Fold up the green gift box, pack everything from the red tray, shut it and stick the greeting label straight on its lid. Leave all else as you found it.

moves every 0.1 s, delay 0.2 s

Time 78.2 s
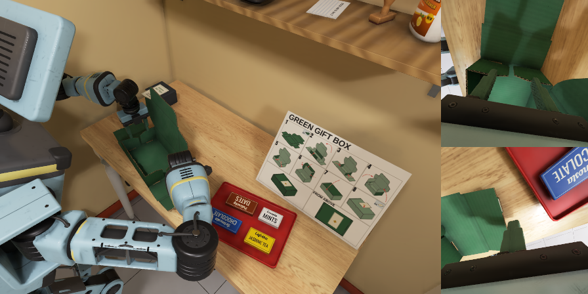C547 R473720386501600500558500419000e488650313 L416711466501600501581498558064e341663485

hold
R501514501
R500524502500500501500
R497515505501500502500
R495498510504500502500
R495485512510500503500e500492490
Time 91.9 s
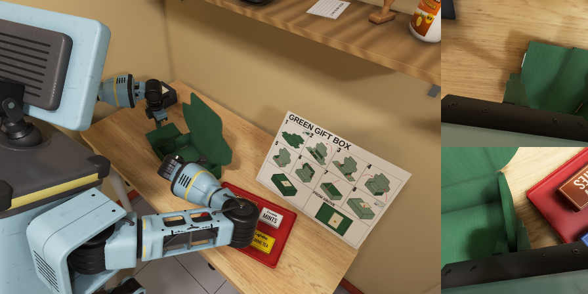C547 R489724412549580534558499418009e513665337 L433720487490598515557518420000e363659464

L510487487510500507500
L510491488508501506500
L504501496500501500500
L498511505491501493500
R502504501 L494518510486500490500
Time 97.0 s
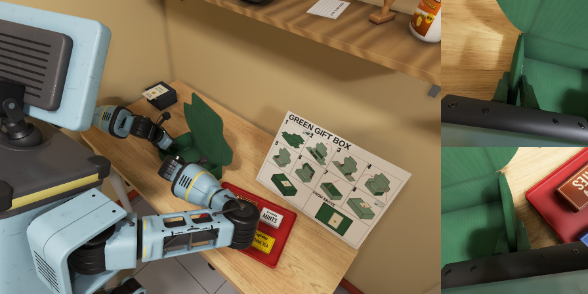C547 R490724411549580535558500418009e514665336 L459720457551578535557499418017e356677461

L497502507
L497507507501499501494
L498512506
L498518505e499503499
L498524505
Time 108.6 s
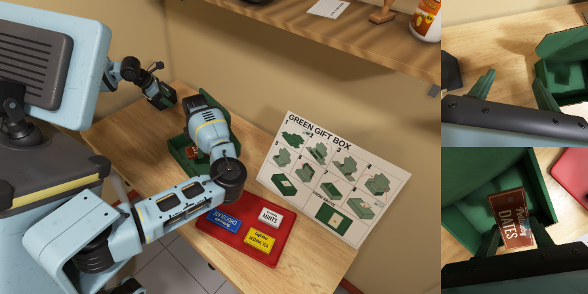C547 R479702436499600500540500408055e503651363 L451687490556581517529500404070e344656469

R485520531500487500500
R493536521500492500500
R500546512501496500500
R504547506e492520503
R504536501
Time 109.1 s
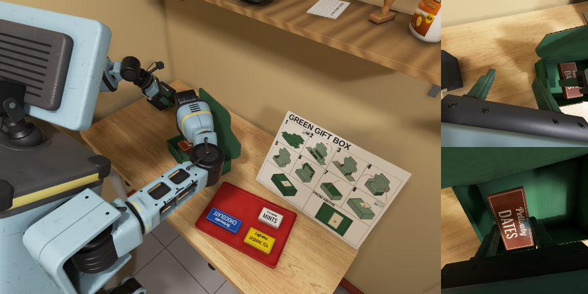C547 R472715451500600500558500419055e491657376 L451687490556581517529500404070e344656469

R502522500500501500514
R501510500500501500512
hold
hold
hold
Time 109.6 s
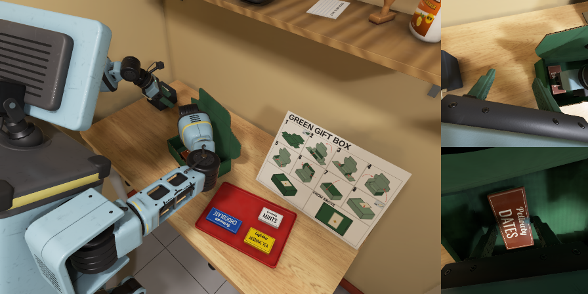C547 R473726451500600500558500418067e489662376 L451687490556581517529500404070e344656469

hold
R499478499
R498456498
R499447495500501500500
R501452490500503500500e513475492
R508467477500509500500e522482481
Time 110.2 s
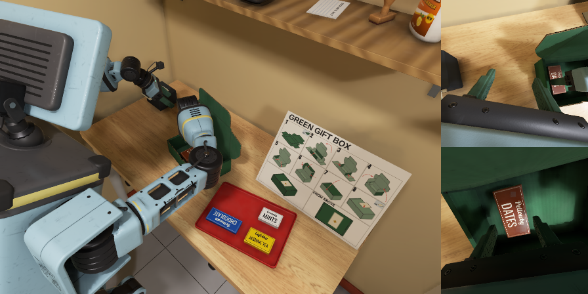C547 R473712450500600500557500418067e492655375 L451687490556581517529500404070e344656469

R515483463500515500500e530492469
R519494456499518500500
R520499455499518500500 L500500499
R519501455499518501500
R519501455500519501500
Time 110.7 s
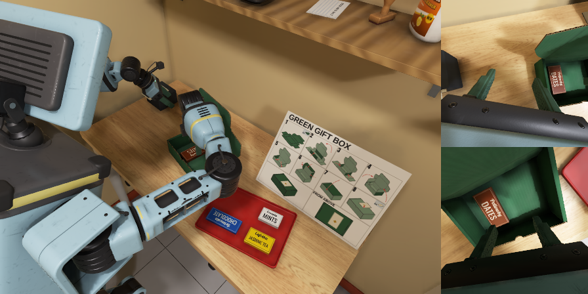C547 R480702432501600500534500406067e506651359 L451687490556581517529500404070e344656469

R520501455500519500500
R520502455499518500497
R519501455499518501500e515497454
R519501455500519501500
R519500455500519500500
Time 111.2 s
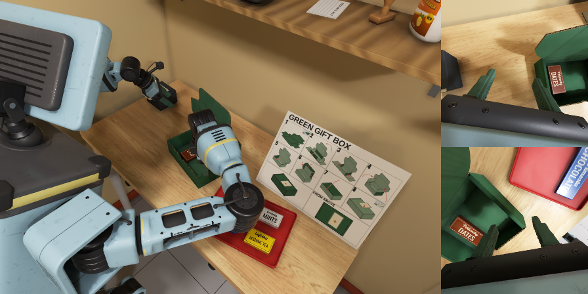C547 R490702407500600500500500400064e516652335 L451687490556581517529500404070e344656469

R519500455499518500500
R519500455499518500500
R520500456500518500500
R520500456500518500500
R517501459499517501500
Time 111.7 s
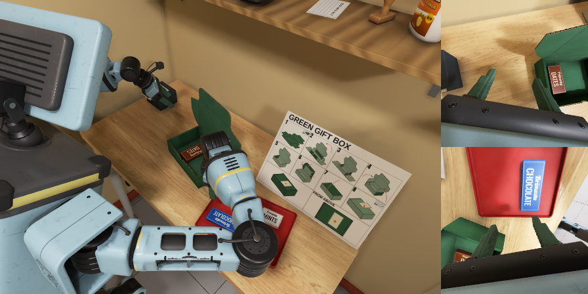C547 R501702383501600501466501406064e519650308 L451687490556581517529500404070e344656469

R510500475499511501500
R504500492
hold
hold
R500520500500499499503
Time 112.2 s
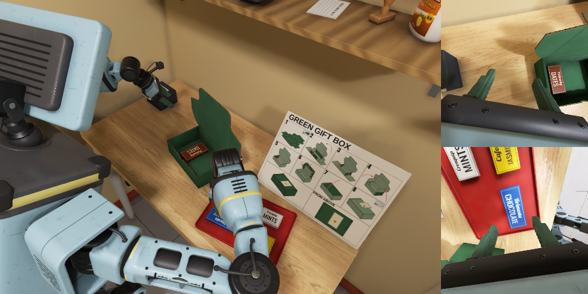C547 R505702372500600500451500413064e517649295 L451687490556581517529500404070e344656469

R500540500500499499505e500507500
R500548500500500500500
R500545501
R499535500
R500522500
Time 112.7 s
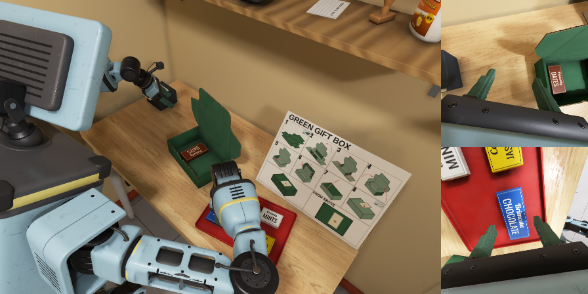C547 R505720372500600500451500413069e517654296 L451687490556581517529500404070e344656469

R500510500
R500503500
hold
R500499500500500500464
R500500500
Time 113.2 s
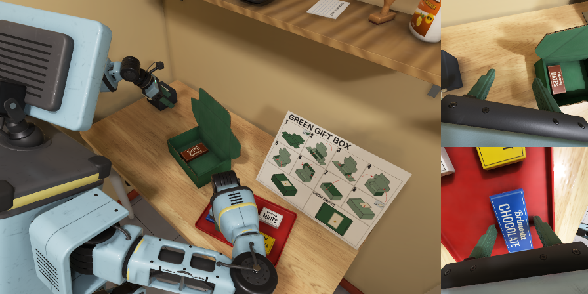C547 R505726372500600500451500413069e517656297 L451687490556581517529500404070e344656469

hold
hold
R500498500
R500488500
R500478500
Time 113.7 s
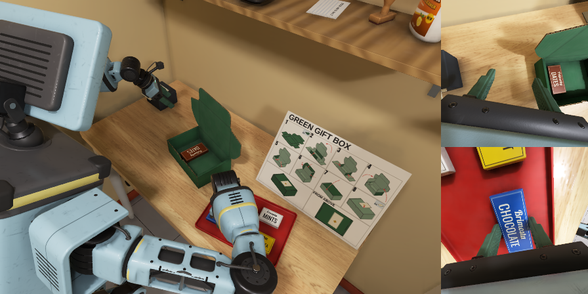C547 R505726372500600500451500413051e517656297 L451687490556581517529500404070e344656469

R500483500
R500493500
R500499500
hold
R500497500
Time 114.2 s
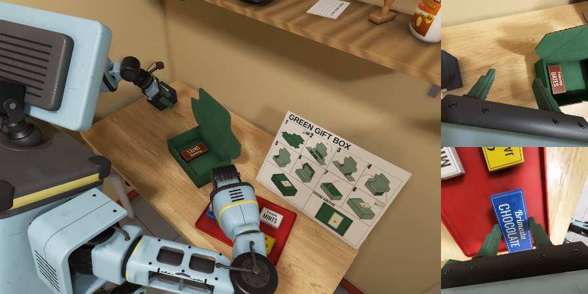C547 R505720372500600500451500413051e517654296 L451687490556581517529500404070e344656469

R500478500
R499460502500498500500
R495458511500493500500
R492468522500488500500e505492524
R490482529499485500500e505496534
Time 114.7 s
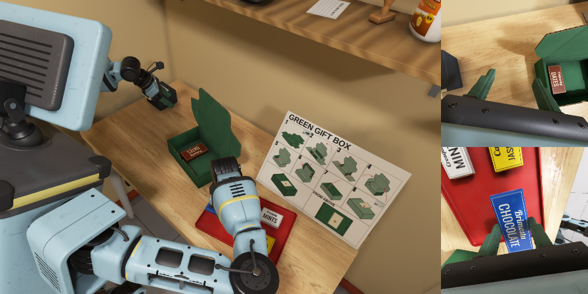C547 R504707374500600500455501411051e517651297 L451687490556581517529500404070e344656469

R489493532499483500500e504500536
R488499533500482500500
R488500533501482500500
R488500533501482500500
R488500533500483500500
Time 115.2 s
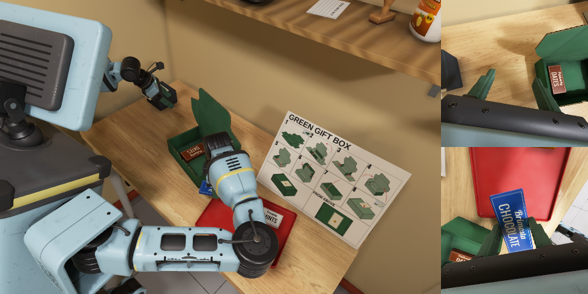C547 R499702391500600500486500401051e519651317 L451687490556581517529500404070e344656469

R488500533500483500500
R488500533500482500500
R488499532501482500500
R488499532501482500500e491497532
R488499533500482499500
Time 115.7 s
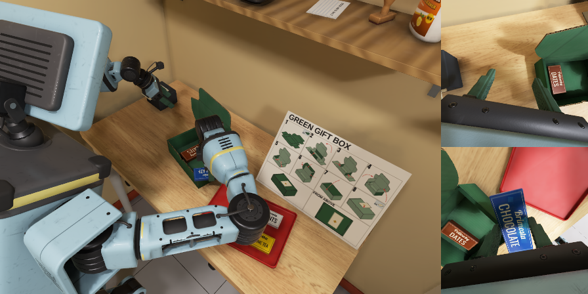C547 R492702408500600500519500402051e516652335 L451687490556581517529500404070e344656469

R488500533500482499500
R488502533501482500500
R490505531501483500500
R493520526500487500500
R497536520500491500500
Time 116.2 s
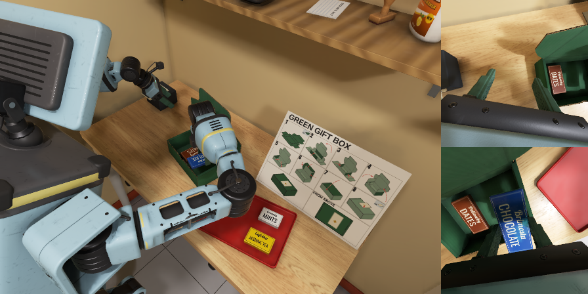C547 R486703426500600500550500414051e509652353 L451687490556581517529500404070e344656469

R501546512500495500500e492519509
R504547506e494519503
R504536501e496516501
R501521500501500500514e498509499
R500509500501500500512
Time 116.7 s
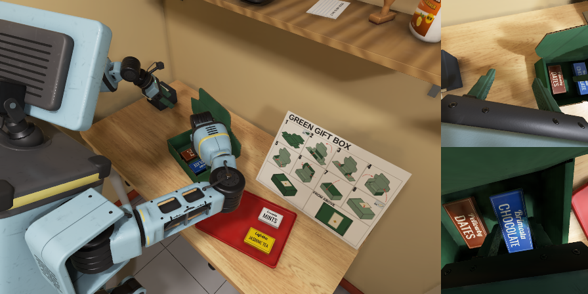C547 R486724432500600500558500419051e505661358 L451687490556581517529500404070e344656469

R500502500
hold
hold
R500500500
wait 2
R499478499
R498456498
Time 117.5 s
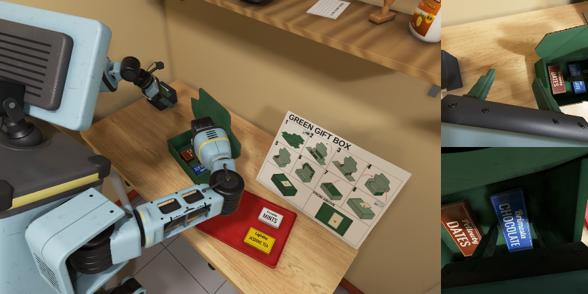C547 R486726432500600500558500419063e505662358 L451687490556581517529500404070e344656469

R499447496500502500500
R502452490499504500500
R509467476499509500500e514483479
R516483463500514500500e519490466
R521494456500517500500e520496457
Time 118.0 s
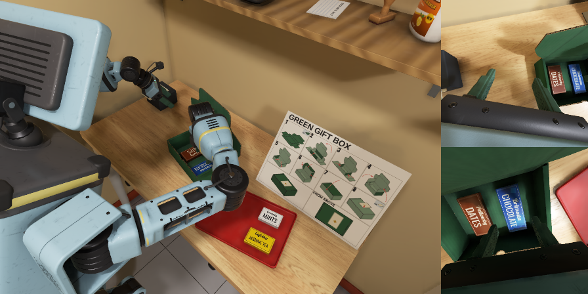C547 R486704429500600501554500416063e509652353 L451687490556581517529500404070e344656469

R523499456500518501500
R525500460500519501500
R528501462499519500500
R532501464499518500500
R534501467500518500500
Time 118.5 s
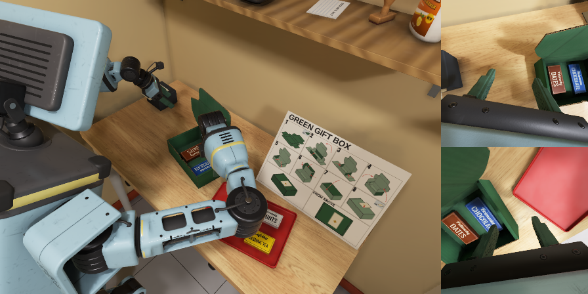C547 R499702407500600501524501403063e518651329 L451687490556581517529500404070e344656469

R537500470500518500500e503495466
R540500473499518500500e502493470
R542500475500518500500
R542500476500518500500
R543499476500519500500
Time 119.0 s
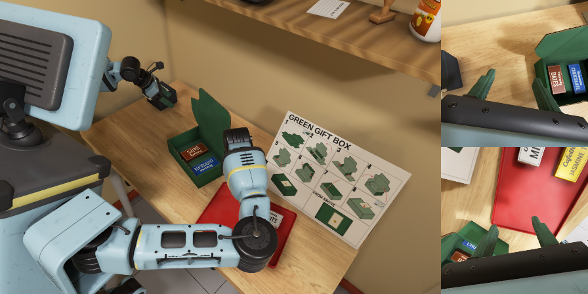C547 R518702390500600500490500400063e519649311 L451688490556581517529500404070e344656470

R544500476500518500500
R544500477500518500500
R541500479500517500500
R525501486500510500500
R508500495
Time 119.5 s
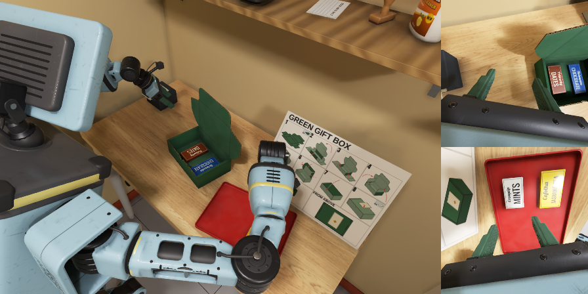C547 R542702377500600500457500410063e518649303 L451687490556581517529500404070e344656470

hold
R500499501500500499500
R500503501500500499506
R497520500500500500500e500502501
R495538500499500500506e499507500
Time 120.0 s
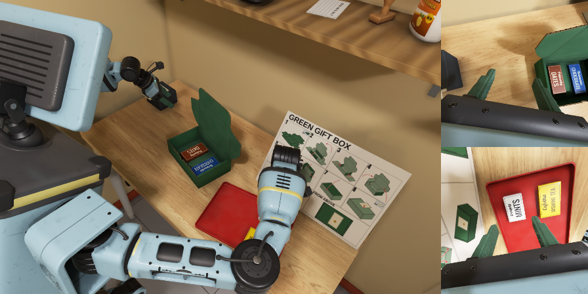C547 R546702374500600500452501413063e518649302 L451687490556581517529500404070e344656470

R496547500e499512502
R498546500500500500500e499514503
R499534500
R499522500
R500511500
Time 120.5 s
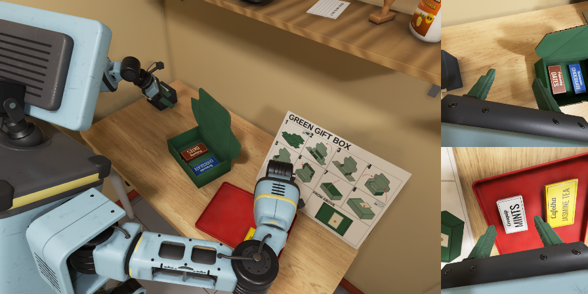C547 R544722374500600500452500413071e518655303 L451687490556581517529500404070e344656469

hold
hold
R500499500500500500464
hold
hold
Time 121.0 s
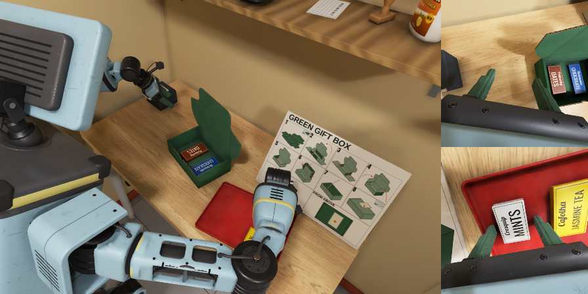C547 R544726374500600500452500412071e518656304 L451687490556581517529500404070e344656469

hold
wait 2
R500498500
R500488500
R500478500
R500483500
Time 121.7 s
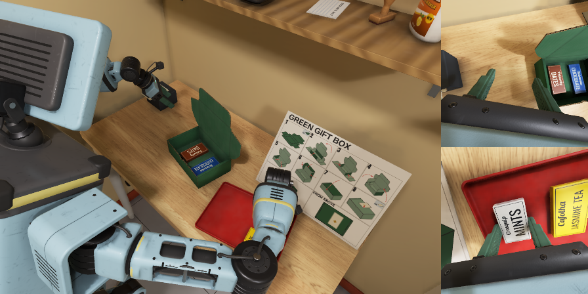C547 R544726374500600500452500412049e518655303 L451687490556581517529500404070e344656469

R500494500
hold
hold
R499478500
R497457501500499500500
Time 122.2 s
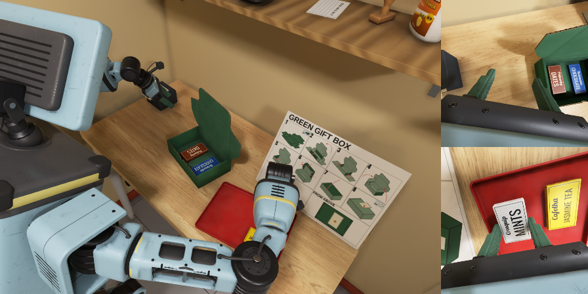C547 R544720374500600500452500412049e518654303 L451687490556581517529500404070e344656469

R486455508500495500500
R473467515500491500500e502490508
R462483521500488500500e502493512
R457494524500486500500
R454500526500484501500
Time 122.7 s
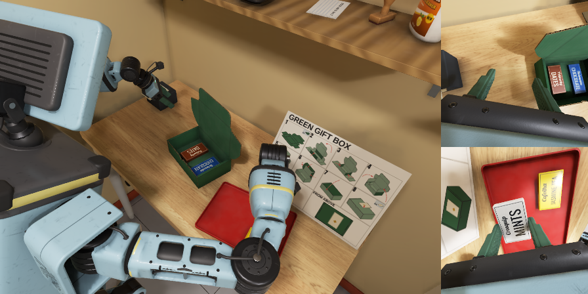C547 R534702380501600500462501407049e519649304 L451687490556581517529500404070e344656469

R454500526500484501500
R455500527500485500500
R457500529500485500500e499501533
R459500532500484500500e497501539
R461500535500484500500e495501541
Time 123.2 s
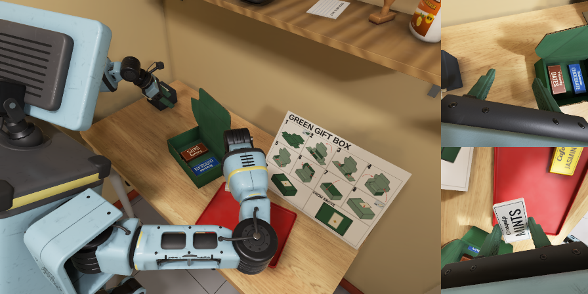C547 R510702395500600500491500400049e519650318 L451687490556581517529500404070e344656469

R463500537500484500500
R466499540500484500500
R469500543500484500500
R471500544500484500500
R472500545501484500500e479497546
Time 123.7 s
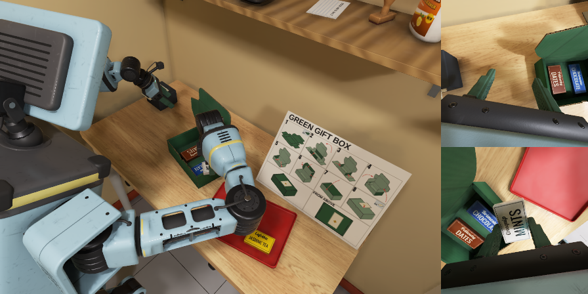C547 R490702416500600500521500402049e514652343 L451687490556581517529500404070e344656469

R474499545501485500500
R474499545501485500500
R474502545500485500500
R478511542501486500500
R485523535501489500500
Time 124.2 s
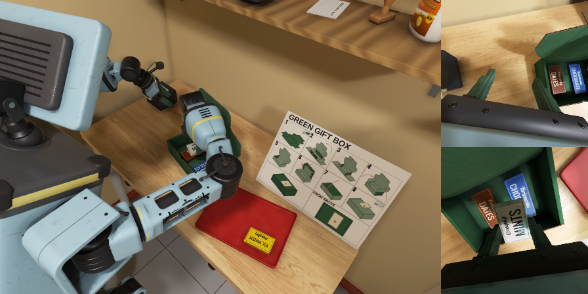C547 R476702440500600499548500412049e500651368 L451687490556581517529500404070e344656469

R495538522501493500500
R503546510e490518507
R504537503e496515501
R502521501500501500514
R500509500500500500512
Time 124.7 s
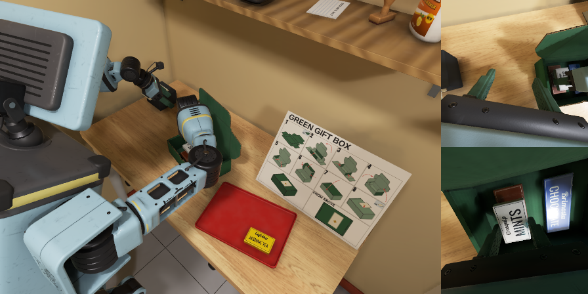C547 R473720451500600500558500419049e490658376 L451688490556581517529500404070e344656469

hold
hold
hold
hold
hold
R499479499
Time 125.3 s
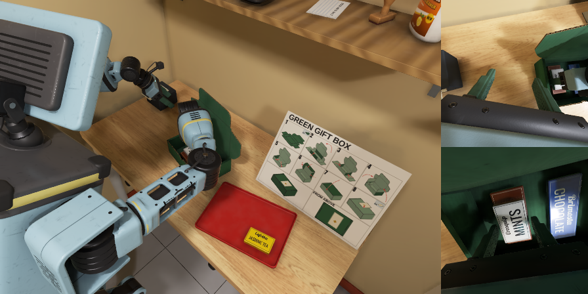C547 R473722451500600500558500419061e490660376 L451687490556581517529500404070e344656469

R499458497500501500500
R503451491500503500500
R508460482500505500500e518479487
R517476471500509500500
R524491462500513500500
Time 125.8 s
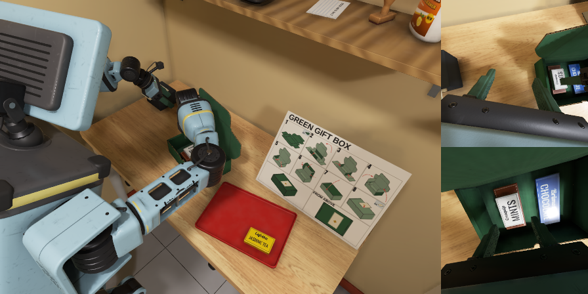C547 R474704447500600501555500416061e495651373 L451687490556581517529500404070e344656469

R528499458499514500500
R529500457499514500503
R528501457500515501500e525501457
R528501457500515501500e522498456
R528500457499514500500
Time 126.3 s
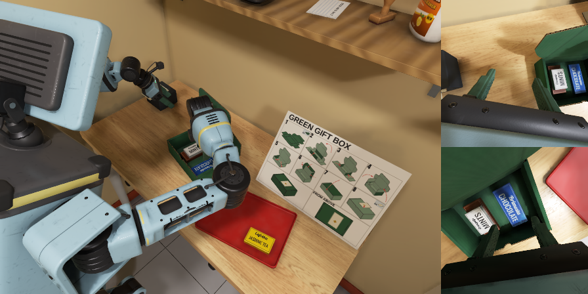C547 R488702425500600501532501405064e510651351 L451687490556581517529500404070e344656469

R528500457499514500500
R527501457500514500500
R527500457500514500500
R528500457499514500503
R528500457499514501500e504495454
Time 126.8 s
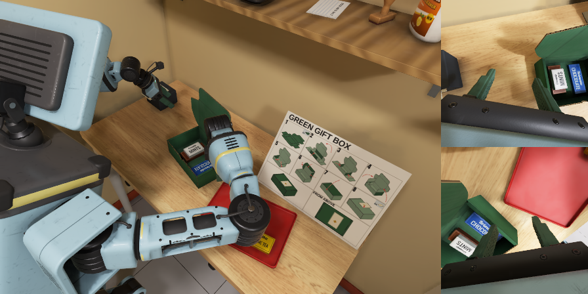C547 R503702402501600501505501400064e518651326 L451687490556581517529500404070e344656469

R528500458500514501500e501494455
R528500458500515500500e498496455
R527500457500514500500e496494458
R528501457499514500500
R528500458499514500500
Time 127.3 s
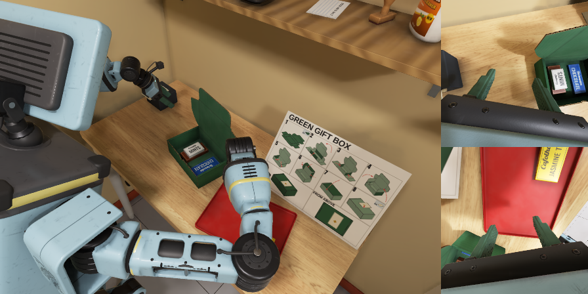C547 R518702378500600501478501402067e518648301 L451687490556581517529500404070e344656469

R528499458500514500503
R528500457500514500500
R526500460500513500500
R516500475500509500500
hold
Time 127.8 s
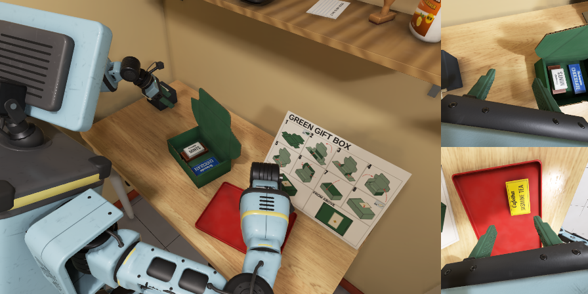C547 R533702355500600500454500411070e512646281 L451687490556581517529500404070e344656470

hold
hold
R500500500
hold
hold
R498520501500500500503
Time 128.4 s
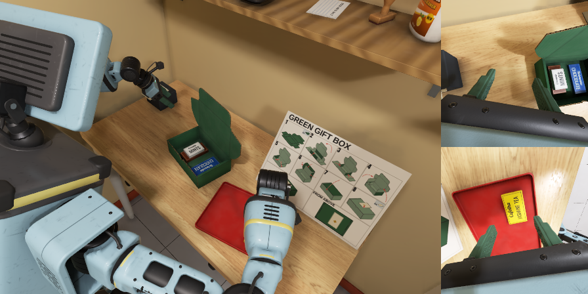C547 R534702353500600500451500413070e512646279 L451687490556581517529500404070e344656470

R495540501500500500504
R495548501
R498545501
R499534500
R499522500
